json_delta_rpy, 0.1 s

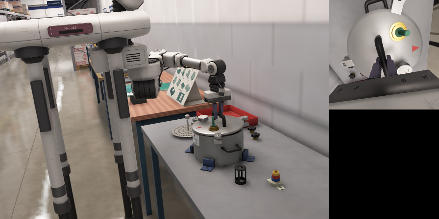R 564 4 196, 0 0 -100, -100 1 0, 16. Base. Camera -26 -1242 660, 25 92 -29, 95 -29 -9

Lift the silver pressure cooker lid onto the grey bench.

{"arm": {"position": {"x": 0.1, "y": 0.1, "z": 9.2}, "grip": 0.00}}
